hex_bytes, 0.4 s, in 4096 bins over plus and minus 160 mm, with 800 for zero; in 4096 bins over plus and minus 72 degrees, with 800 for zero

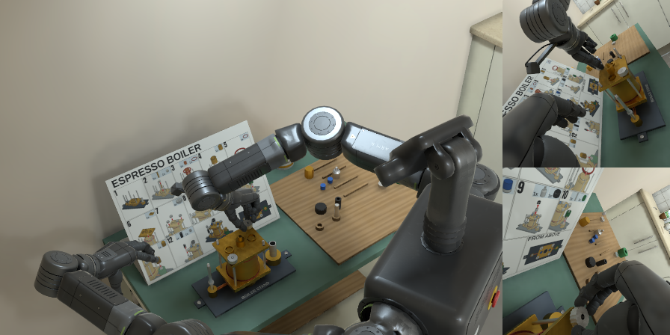R -77 1122 1059, 25 96 -12, 51 -3 86, 18, tips 14 32 124, 25 64 126, 6 65 125, -10 43 56, -22 42 51. L -319 1072 856, 19 96 21, -61 28 -74, 96, tips 15 12 123, 21 -106 124, 4 -106 125, -13 -107 122, -28 -104 102. Base. Camera 1281, -4 66 75, 100 6 0

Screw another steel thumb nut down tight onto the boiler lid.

7FB81180B7B18DE51EC1E7FE7C78038068328077FF83E806800800800800800800801805800800800800000800800800800800800800800800800800800800800800800800800
